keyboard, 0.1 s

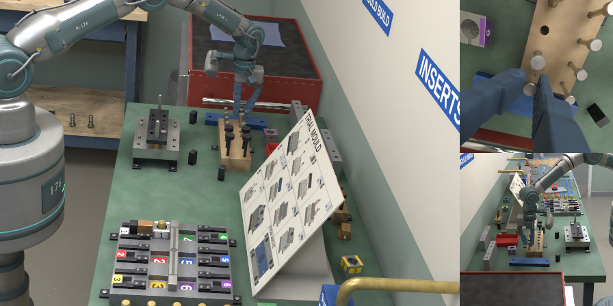R 122 889 1891, 0 100 0, -100 0 -4, 14. Base. Camera 967, 5 48 88, 99 -11 0

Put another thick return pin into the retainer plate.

> r9 x14
